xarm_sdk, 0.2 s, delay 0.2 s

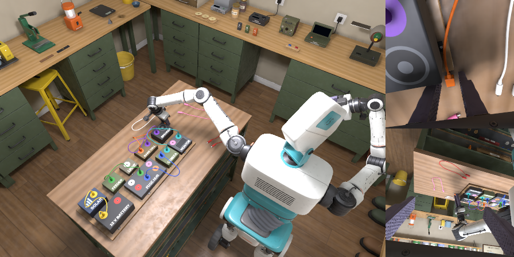R 382 21 381, -15 78 -61, -98 -19 0, 128. L 145 773 18, 33 -2 -94, 5 100 0, 33. Base. Camera -679 -2 1325, 52 36 -77, 58 -82 1
right.set_servo_cartesian([381.6, 20.6, 380.9, -179.8, 52.1, -79.0])
right.set_gripper_position(850)
left.set_servo_cartesian([144.7, 772.8, 18.4, -180.0, 19.6, 177.4])
left.set_gripper_position(220)
base.move(0.0, 0.0, 0.0)

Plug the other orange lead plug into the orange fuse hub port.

left.set_servo_cartesian([144.9, 772.8, 18.7, -180.0, 19.6, 177.4])
left.set_gripper_position(1)
